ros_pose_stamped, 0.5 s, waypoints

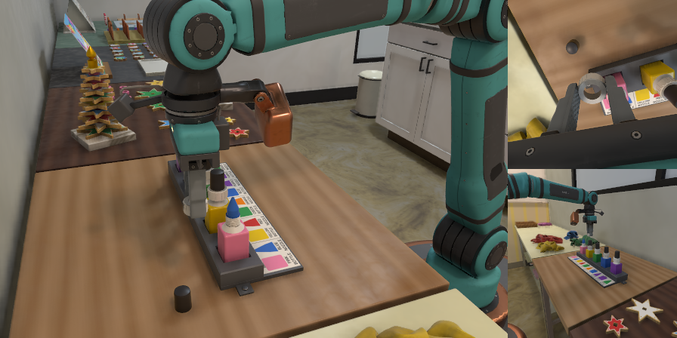R 730 307 152, 1 0 -100, 16 -99 0, 32. Base. Camera 717 821 454, -11 -89 -44, -99 12 2
pose: {position: {x: 0.7300, y: 0.3066, z: 0.1523}, orientation: {x: -0.997, y: -0.082, z: -0.004, w: 0.002}}
gripper: {position: 0.0318}
base: {forward: 0.0000, left: 0.0000, turn_left: 0.000}

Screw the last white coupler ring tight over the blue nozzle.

pose: {position: {x: 0.6760, y: 0.2671, z: 0.1565}, orientation: {x: -0.992, y: -0.123, z: 0.000, w: -0.001}}
gripper: {position: 0.0224}
